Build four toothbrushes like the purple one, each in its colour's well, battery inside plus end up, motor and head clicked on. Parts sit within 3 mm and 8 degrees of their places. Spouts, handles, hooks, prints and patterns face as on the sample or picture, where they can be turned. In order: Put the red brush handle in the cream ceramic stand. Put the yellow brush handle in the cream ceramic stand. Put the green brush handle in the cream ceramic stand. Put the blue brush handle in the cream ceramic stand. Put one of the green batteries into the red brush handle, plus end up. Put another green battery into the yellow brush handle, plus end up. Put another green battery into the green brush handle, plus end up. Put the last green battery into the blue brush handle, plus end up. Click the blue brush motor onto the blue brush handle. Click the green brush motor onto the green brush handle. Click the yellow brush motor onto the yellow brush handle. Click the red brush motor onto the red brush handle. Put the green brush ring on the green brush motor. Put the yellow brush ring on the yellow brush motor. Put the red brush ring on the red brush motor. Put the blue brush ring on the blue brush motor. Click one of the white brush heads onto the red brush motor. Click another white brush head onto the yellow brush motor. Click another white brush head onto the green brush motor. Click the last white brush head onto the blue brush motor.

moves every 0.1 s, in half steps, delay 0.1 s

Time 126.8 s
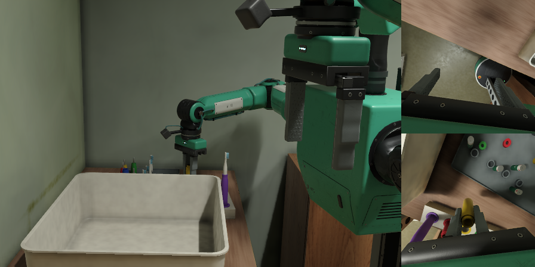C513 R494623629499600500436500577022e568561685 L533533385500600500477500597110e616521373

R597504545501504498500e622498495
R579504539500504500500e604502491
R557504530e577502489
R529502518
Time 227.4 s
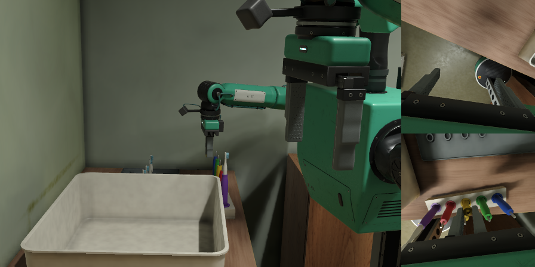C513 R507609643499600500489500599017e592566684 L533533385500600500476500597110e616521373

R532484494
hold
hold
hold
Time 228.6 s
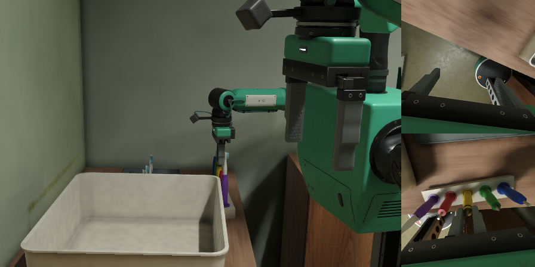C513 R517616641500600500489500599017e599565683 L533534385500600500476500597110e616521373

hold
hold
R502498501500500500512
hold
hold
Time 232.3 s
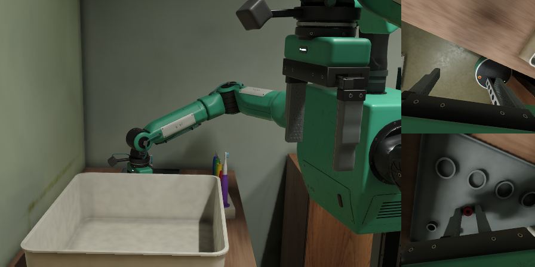C513 R450648633500600500450500587018e528563673 L533534385499600500476500597110e616521373

R503500499
R503492499
R503480499500500500494
R505460499
R512440500500498500500
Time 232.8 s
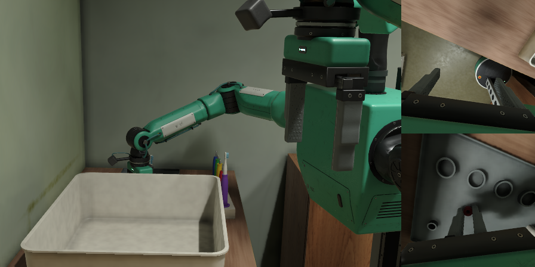C513 R450647633500600500450500587017e528563673 L533534385500600500476500597110e616521373

R533432499500492500500
R566438496500486500500
R593446494500482500500
R600450493498480499500
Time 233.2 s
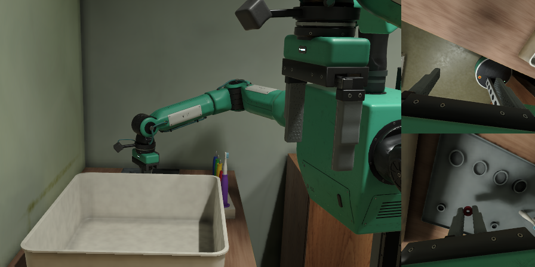C513 R457635632500600500445500584017e536561677 L533534385500600500476500597110e616521373

R600452493498480499500
R600452493499480497500
R600450493501480498500
R600450493501480498500e582510515
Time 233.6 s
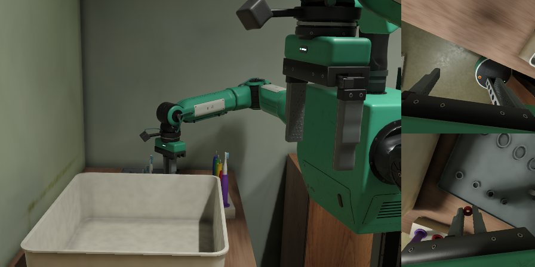C513 R477624630499600500434500575017e553561683 L533534385500600500476500597110e616521373

R600450493500480500500e582514512
R600452493498480499500e582518508
R600452493499480497500e580514507
R599452495499480497500e577516500
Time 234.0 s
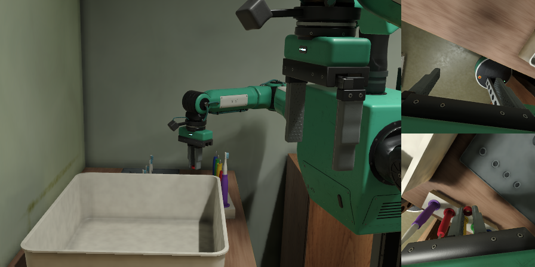C513 R498614629499600500424499565017e571563686 L533534385500600500477500597110e616521373

R590456494499482497500e569518498
R570464496500486500500
R546480498501492498500
R520490498499496497500
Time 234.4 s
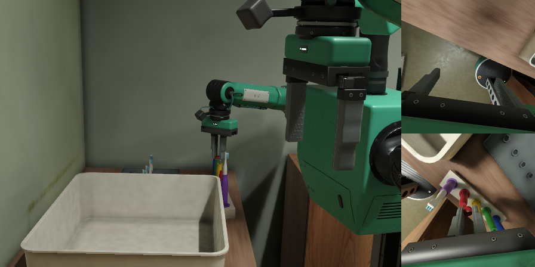C513 R515606627499600500417499555017e587567685 L533533385499600500477500597110e615521373

hold
hold
R502500501
R503510502
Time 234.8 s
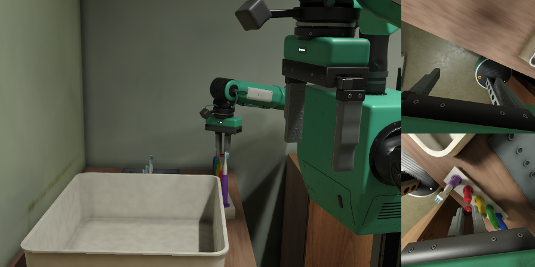C513 R518604627500600500415500553017e588567685 L533534385500600500476500597110e615521373

R504526500
R504536500
R502536501
R502534501e505504499
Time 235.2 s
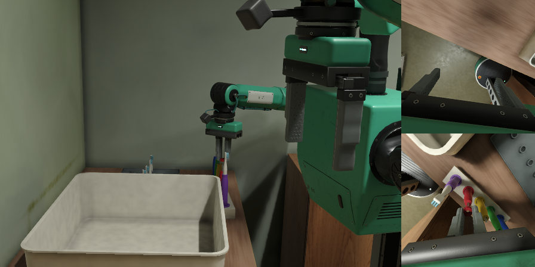C513 R519609627501600500415500553017e589566685 L533534385499600500477500597110e615521373

R502536501
R502530501
hold
R502502501
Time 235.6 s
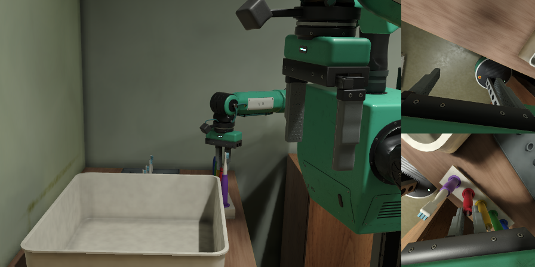C513 R519617627501600500415500553017e591566685 L533534385499600500476500597110e616521373

hold
hold
R503500499500500500512
hold
R502500501
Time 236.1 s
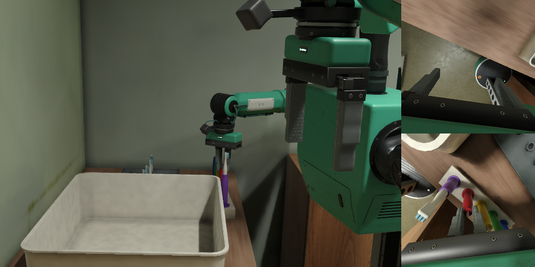C513 R519617627500600500415500553025e591566685 L533534385500600500476500597110e615521373

hold
R502484501
R502458501
R496430507499498502500
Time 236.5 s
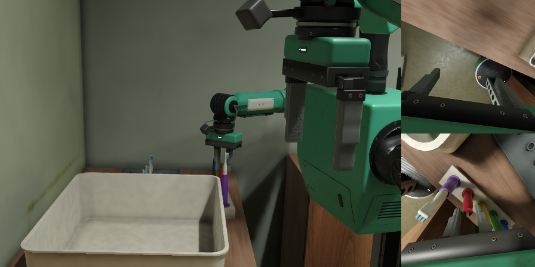C513 R519616627500600500415500553029e591566685 L533534385500600500476500597110e615521373

R487412518500496500500
R470424538500492500500
R449456560500486500500
R434492577500482500500
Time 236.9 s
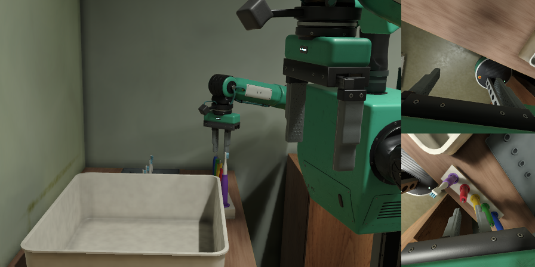C513 R515601631500600500414500550029e588566685 L533534385499600500476500597110e616521373

R428516580500480500500
R424528575500480500500
R420532570502480501500
R415532563502482501500
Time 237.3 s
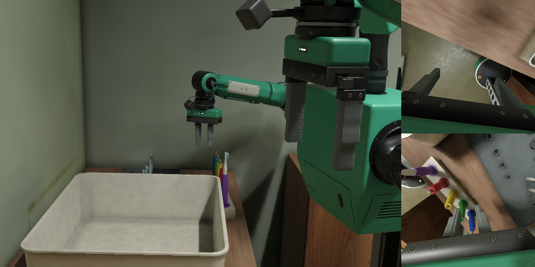C513 R501602647500600499408501538029e583564685 L533534385499600500476500597110e616521373

R410532555502482501500
R406532550502480501500
R405532548501480503500
R405532548501480503500
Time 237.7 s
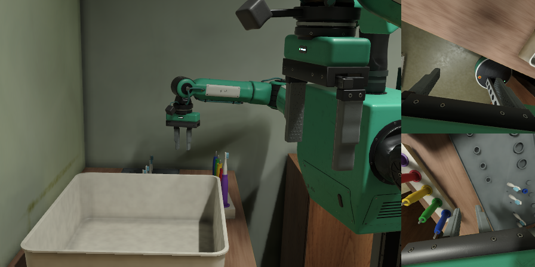C513 R482608659501600499403501525029e570561686 L533534385499600500476500597110e616521373

R405530548502480501500
R405530548502480501500
R404532547502480501500
R405536548501480503500
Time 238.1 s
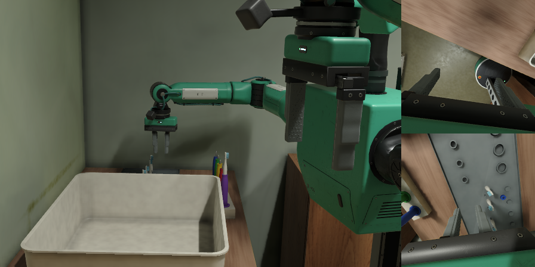C513 R462615669501600499401501511029e554560683 L533534385499600500476500597110e616521373

R407540544501480503500
R418552542502484501500
R434572532502486501500e423508465
R456580522502490501500e443506470
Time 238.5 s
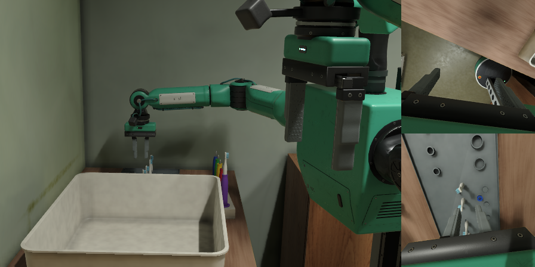C513 R443623679500600499400500498029e535561677 L533534385499600500476500597110e616521373

R478568513e466510479
R494546506
R502522501
hold
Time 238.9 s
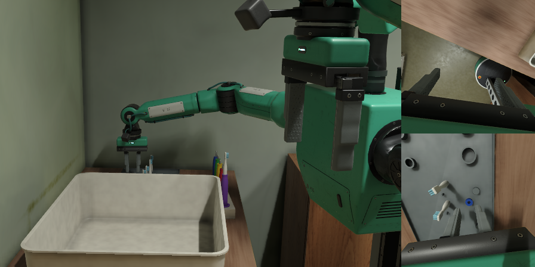C513 R437638682501600499400500493029e527563673 L533534385500600500476500597110e616521373

R502498501
hold
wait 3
R502496497
hold
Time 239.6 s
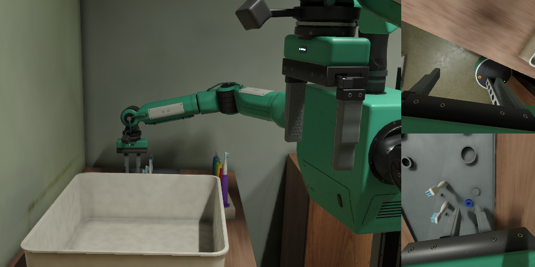C513 R437639682500600500400500493029e527564672 L533534385500600500476500597110e616521373

hold
hold
R502520501
R502542501
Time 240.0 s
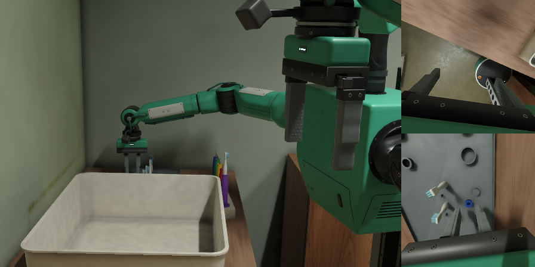C513 R437638682500600500400500493029e527564672 L533534385500600500476500597110e616521373

R501548498
R501540498
R501522498
hold
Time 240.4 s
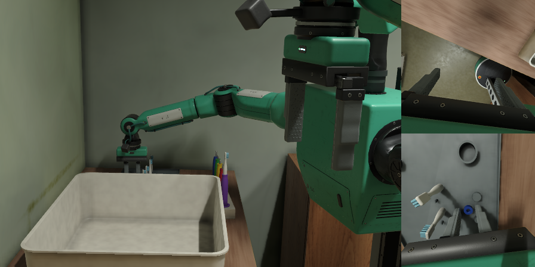C513 R436646682500600500400500493029e525566671 L533534385500600500476500597110e616521373

hold
R502500501502500501484
hold
R503500499500500500500
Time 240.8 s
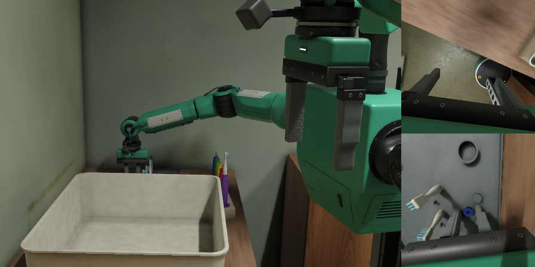C513 R436648682500600500400500493027e525566671 L533534385499600500476500597110e616521373

hold
R503496499
R503484499500500500494
R503466499
R503442499
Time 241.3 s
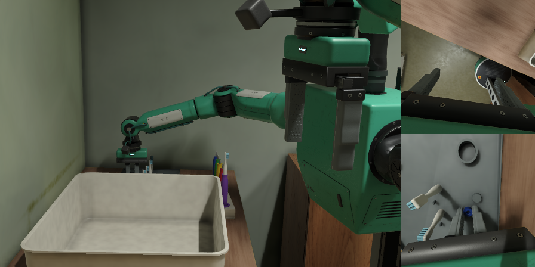C513 R436648682500600500400500493017e525566671 L533534385500600500476500597110e616521373

R504420498
R513402498500504500500
R531398495500510500500
R562416491500520500500
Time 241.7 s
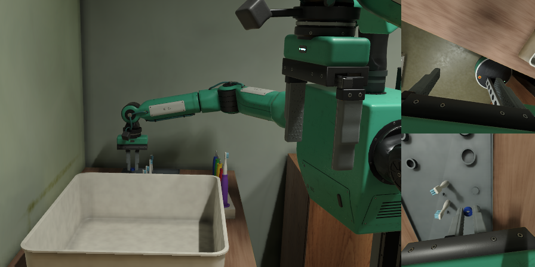C513 R437632682499600500400499494017e529563674 L533534385500600500476500597110e616521373

R590440487500530500500
R607460486498538499500
R612468482498540499500
R613474480499540497500
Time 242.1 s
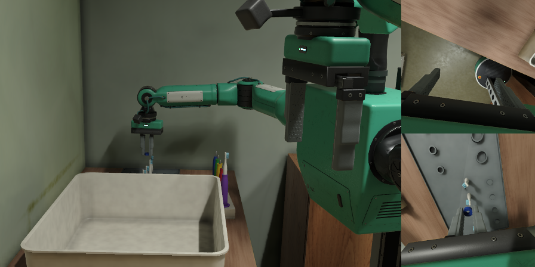C513 R451619680499600501401499510017e547560681 L533534385500600500477500597110e616521373

R613474480499540497500e601508519 Le497498501
R614474483498540499500e602514513
R614474483498540499500
R615474481498540499500
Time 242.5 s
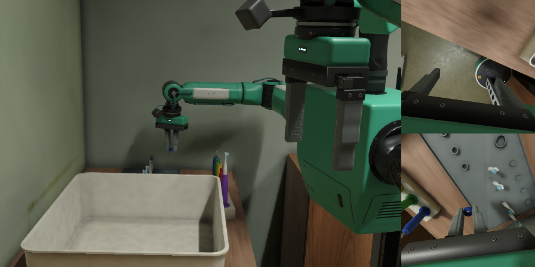C513 R477613675499600501409499542017e569562685 L533534385500600500476500597110e616521373

R615474481498540499500
R614472483498540499500e600512490
R609474482499540497500e597514487
R591478485498534499500e578512484
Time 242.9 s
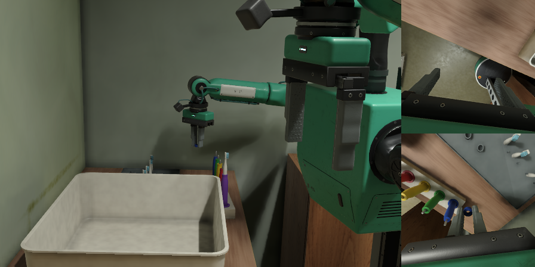C513 R500608671499600500425499566017e591564685 L533534385500600500476500597110e616521373

R567484490498524499500e562494486
R536492494498512499500e533488492
R514498497
hold
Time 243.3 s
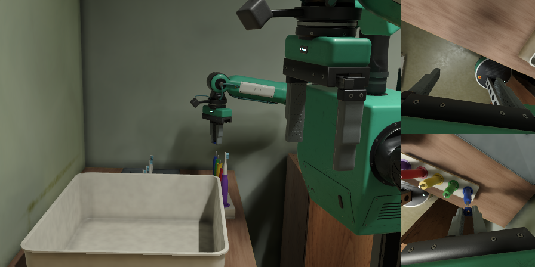C513 R514604668499600500438500578017e605564682 L533534385499600500477500597110e615521373

hold
hold
hold
R503518502
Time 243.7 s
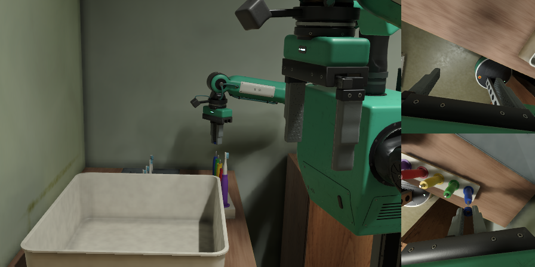C513 R514604668500600500438500578017e605564682 L533534385500600500477500597110e615521373

R505536503
R503540502
R502532501
R503534499
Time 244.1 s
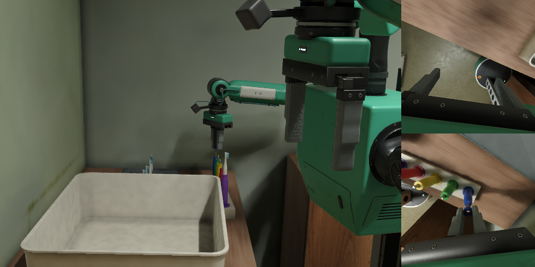C513 R515609669500600500438500578017e606563681 L533534385500600500477500597110e615521373

R503536499e501508498
R502524501e503506499
hold
R503500499
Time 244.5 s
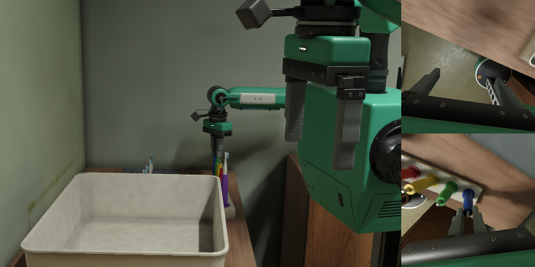C513 R515617669500600500438500578017e607564681 L533533385499600500476500597110e616520373

hold
hold
hold
R502500501500502500512
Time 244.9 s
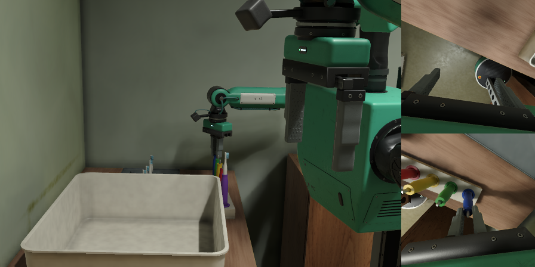C513 R515617669500600500438500578017e607564681 L533534385500600500476500597110e616520373

hold
R502500501500500500500
hold
R499498497
R481496489500504500500
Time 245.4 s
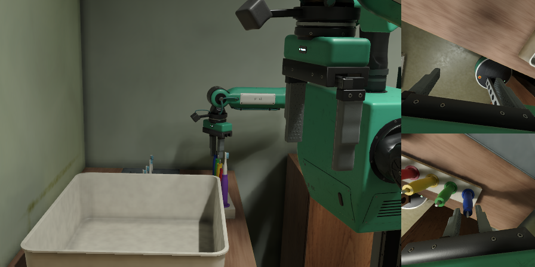C513 R515617669500600500438500579029e607564681 L533534385500600500476500597110e616520373

R456496476500508500500
R430504462500510500500e416498519
R410514452500512500500e391500518
R400518453500516500500e384500514
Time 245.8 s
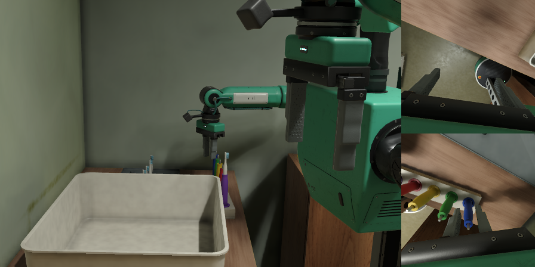C513 R506617664500600500442500581029e596563684 L533534385499600500476500597110e615521373

R397518461502516501497e384496506
R395518476502516501500
R392518493501516503500
R393520514499516502500
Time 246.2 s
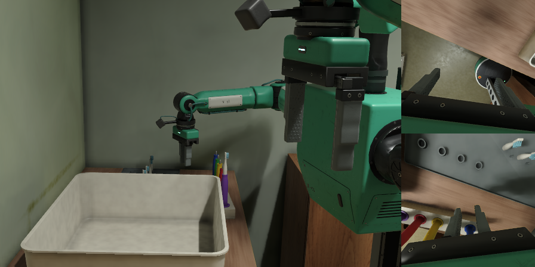C513 R484621657500600500452500588026e571562686 L533534385500600500477500597110e616521373

R396520532499516502500
R398518543502516501500
R404516549502516501500
R422512544501512503500
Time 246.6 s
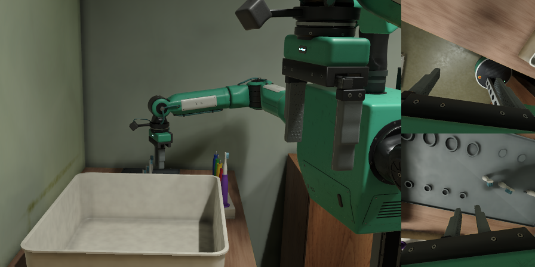C513 R464625661500600500461500592026e551561682 L533534385499600500476500597110e616521373

R444508534501508503500
R471504520
hold
hold
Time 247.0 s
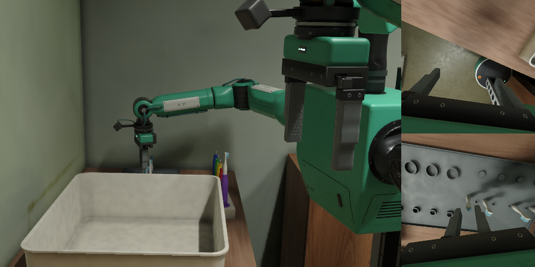C513 R449628669500600500469500595026e540561679 L533534385500600500476500597110e616521373

hold
R503512499500508500500
R503528499500512500500
R504532500500508500500
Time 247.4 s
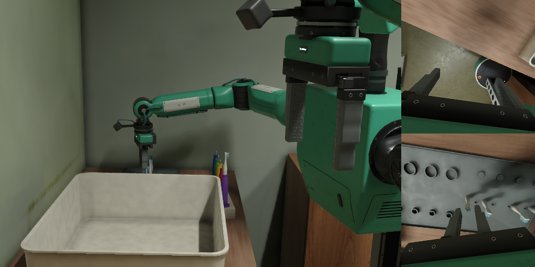C513 R448629669500600500471500596026e540561679 L533534385499600500476500597110e616521373

R504526500
R503514499
hold
hold
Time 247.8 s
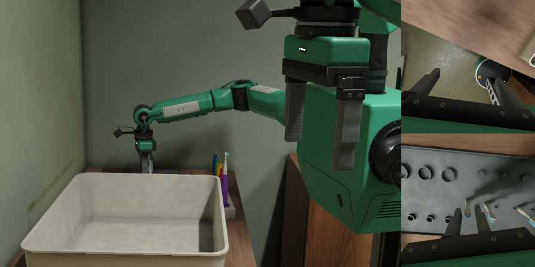C513 R449635669500600500474500597026e539562679 L533534385500600500476500597110e616521373

R503498499500502500474
hold
hold
hold
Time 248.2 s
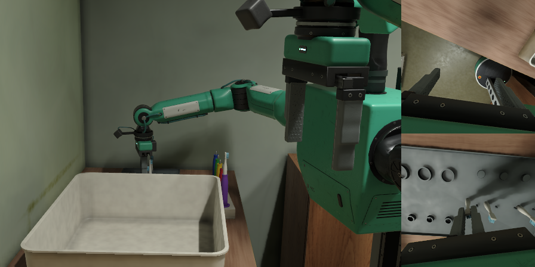C513 R449635669500600500475500597010e539562679 L533534385500600500476500597110e616521373

R500494500
R500484500
R504470498
R516456493
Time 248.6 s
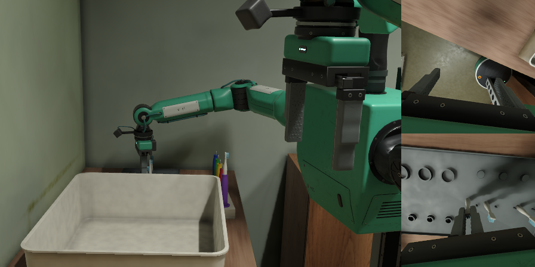C513 R448634669500600500475500597010e539562679 L533534385500600500476500597110e616521373

R531448484
R554448470500504500500
R575452457500506500500
R587454450500506500500
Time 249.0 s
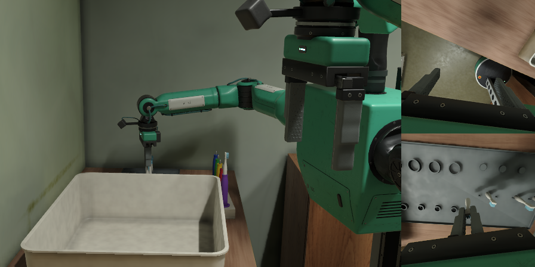C513 R454625666500600500476500597010e546561681 L533534385500600500476500597110e616521373

R590456449498506499500
R590456449498506499500e563510512 Le497498501
R589456451498506499500
R587456450498506499500
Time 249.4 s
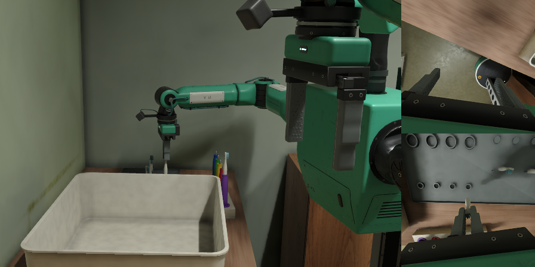C513 R472615655499600500480499598010e561561684 L533534385500600500476500597110e616521373

R588456448499506497500
R588456448501506498500
R589456451500506500500
R589456451498506499500e542514500
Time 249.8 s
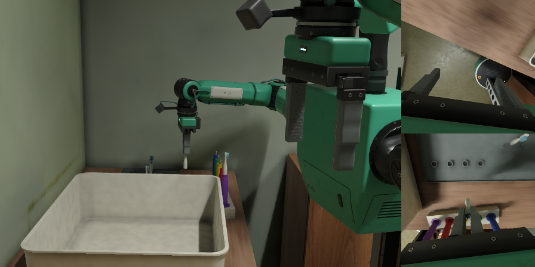C513 R488608646499600500484499599010e572563686 L533534385500600500476500597110e616521373

R590456449498506499500
R587456450499506497500
R583458452499504497500e532490501
R569466460498504499500e529478499
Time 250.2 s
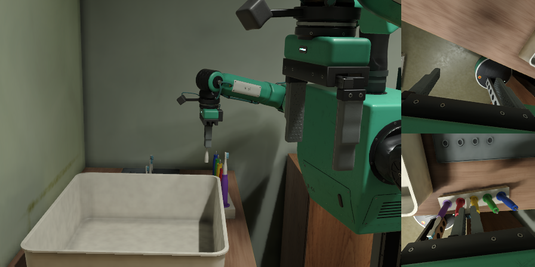C513 R508597634499600501489499599010e581565686 L533534385500600500476500597110e616521373

R553474471498504499500e520482498
R529486483e512486500
R510494495e498496499
Re498496499
